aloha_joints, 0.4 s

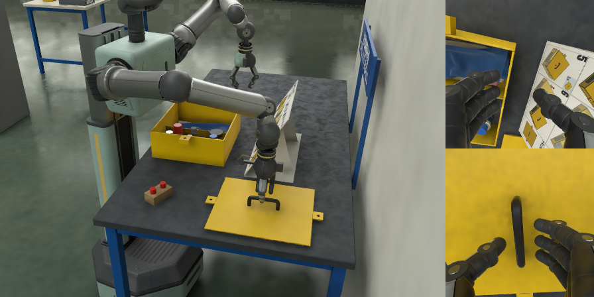R joints 105 18 -126 64 -68 27 35, 661 -203 68, -1 0 -100, -19 98 0, 36, tips 0 -27 144, 23 26 146, 0 27 146, -23 27 146. L joints 153 58 -130 132 -82 33 -6, 385 300 243, 1 -1 -100, 95 32 0, 41, tips 0 26 145, 23 -33 146, 0 -32 147, -23 -33 147. Torso joints 667. Base. Camera 1012 -1338 912, -35 80 -49, 91 41 1
[2.674, 1.012, -2.271, 2.306, -1.431, 0.570, -0.100, 0.32, 0.000, 0.026, 0.145, 0.023, -0.033, 0.146, 0.000, -0.032, 0.147, -0.023, -0.033, 0.147, 1.838, 0.306, -2.195, 1.112, -1.191, 0.466, 0.618, 0.28, 0.000, -0.027, 0.144, 0.023, 0.026, 0.146, 0.000, 0.027, 0.146, -0.023, 0.027, 0.146, 0.667, 0.000, 0.000, 0.000]

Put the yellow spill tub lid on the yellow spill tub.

[2.674, 1.012, -2.271, 2.306, -1.431, 0.570, -0.100, 0.33, 0.000, 0.026, 0.145, 0.023, -0.033, 0.146, 0.000, -0.033, 0.147, -0.023, -0.033, 0.147, 1.799, 0.306, -2.194, 1.103, -1.164, 0.440, 0.622, 0.29, 0.000, -0.027, 0.145, 0.023, 0.026, 0.147, 0.000, 0.027, 0.146, -0.023, 0.026, 0.147, 0.667, 0.000, 0.000, 0.000]
